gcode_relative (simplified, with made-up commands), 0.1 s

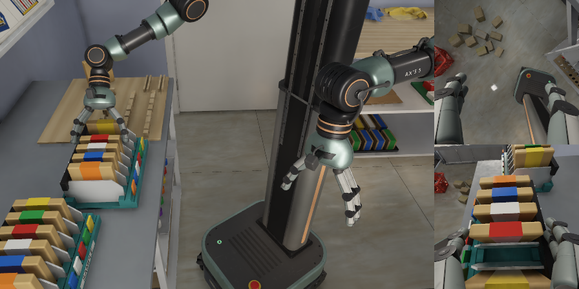R 473 -254 128, 37 60 -71, 85 -52 0, 126, tips 0 -73 145, 12 72 146, -12 71 147. L 204 308 222, 16 16 -98, 21 -97 -12, 126, tips 0 75 145, 12 -74 147, -12 -74 147. Base. Camera 621 559 741, -43 -63 -65, -82 57 0

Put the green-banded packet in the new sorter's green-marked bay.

T1 G91 G1 X-0.4 Y-0.6 Z10.5
